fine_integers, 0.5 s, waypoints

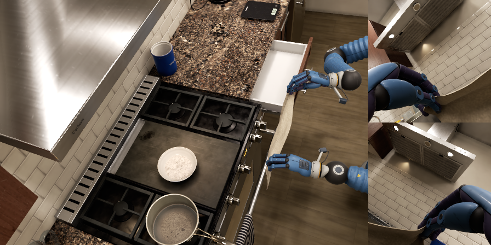R 814 -246 1150, 81 -26 -52, 43 -34 84, 0, tips 5 40 142, 16 42 141, 8 51 147, -11 43 138. L 1039 -18 1077, 61 -55 -57, -54 24 -81, 0, tips 13 -41 143, 24 -49 141, 7 -52 142, -10 -45 138. Camera 1418 565 2310, -9 -61 -79, -92 36 -17
81383,-24630,114973,19325,11427,8364,0,494,4004,14171,1644,4191,14142,765,5098,14716,-1097,4259,13785,103920,-1767,107685,-12434,22272,-12623,0,1274,-4082,14257,2358,-4874,14132,657,-5201,14189,-1043,-4526,13750

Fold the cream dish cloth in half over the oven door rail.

82121,-24886,109914,20288,12083,10812,0,1746,6786,13674,1799,2783,13429,488,3441,13734,-1090,4220,13767,106253,-277,109802,-10185,21936,-11052,0,1699,-6818,13668,1940,-3478,13547,595,-4263,13783,-1043,-4427,13750
